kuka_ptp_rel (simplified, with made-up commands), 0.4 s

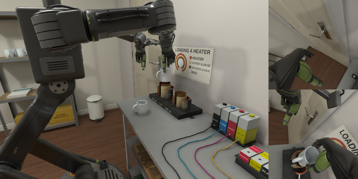R joints 96 7 -105 69 91 -43 15, 581 88 207, 1 0 -100, 65 76 1, 60, tips 15 9 124, 24 84 125, 6 84 125, -10 43 56, -22 42 51. L joints 104 42 -115 102 67 -94 126, 513 286 196, 0 1 -100, -41 -91 0, 93, tips 15 7 124, 24 -101 125, 6 -101 125, -10 -40 66, -21 -39 59. Torso joints 386. Base. Camera 100 -707 394, 30 90 -32, 94 -33 -5

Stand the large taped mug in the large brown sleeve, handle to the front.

R: PTP_REL {A1 -1.41, A2 0.08, A3 0.81, A4 -1.04, A5 1.19, A6 0.24, A7 -2.09}
R: GRIP(45.3)
L: GRIP(93.8)
